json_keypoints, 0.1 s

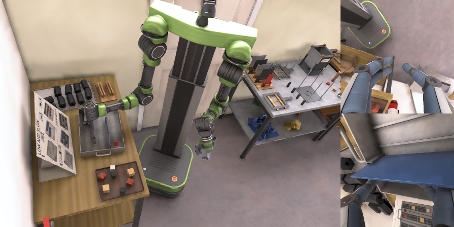R 258 -561 56, -19 -32 -93, 85 42 -32, 85, tips 0 -52 145, 12 51 147, -12 51 147. L 340 222 156, 0 0 -100, 64 77 0, 21, tips 0 20 146, 12 -18 146, -12 -19 147. Base. Camera 1253 71 1484, -65 -6 -76, -27 95 16
{"right": {"points": [280.1, -522.2, 167.8, 212.7, -582.7, 73.0, 302.5, -538.9, 39.8], "thumb": [0.0, -51.5, 145.2], "index": [11.5, 50.9, 146.8], "middle": [-11.5, 50.9, 146.8]}, "left": {"points": [340.3, 221.8, 275.5, 353.5, 237.5, 155.5, 327.2, 206.1, 155.5], "thumb": [0.0, 19.6, 145.7], "index": [11.5, -18.1, 146.4], "middle": [-11.5, -18.8, 146.8]}, "base": [0.0, 0.0, 0.000]}

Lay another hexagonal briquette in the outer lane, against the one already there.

{"right": {"points": [269.9, -526.8, 167.4, 202.0, -587.8, 73.4, 291.3, -544.5, 39.4], "thumb": [0.0, -51.8, 145.2], "index": [11.5, 49.8, 146.9], "middle": [-11.5, 49.8, 146.9]}, "left": {"points": [339.6, 221.8, 275.7, 352.9, 237.3, 155.8, 326.8, 206.2, 155.7], "index": [11.5, -18.6, 146.4], "middle": [-11.5, -18.9, 146.8]}}
